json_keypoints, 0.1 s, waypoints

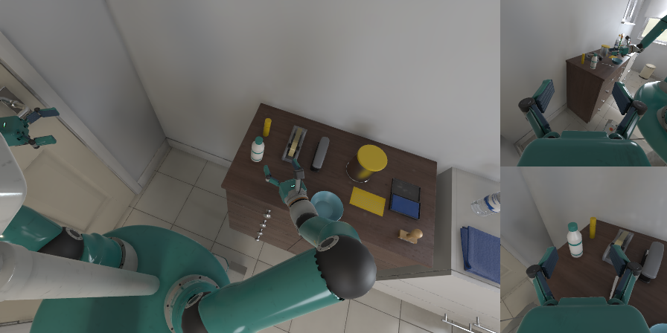R 535 -226 159, 78 58 -24, 60 -80 0, 87. L 343 415 275, 61 -79 -7, -78 -62 8, 96. Camera 133 -235 891, 44 12 -89, 36 -93 5
{"right": {"points": [442.0, -295.8, 188.6, 503.1, -183.2, 159.4, 567.3, -268.8, 159.4]}, "left": {"points": [269.8, 509.5, 283.9, 297.9, 379.3, 280.1, 388.7, 450.8, 270.6]}}

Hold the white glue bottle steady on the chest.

{"right": {"points": [477.8, -248.1, 146.1, 538.7, -136.9, 114.9, 601.2, -218.6, 115.5]}, "left": {"points": [269.4, 509.7, 283.9, 297.4, 379.4, 280.2, 388.3, 450.9, 270.7]}}
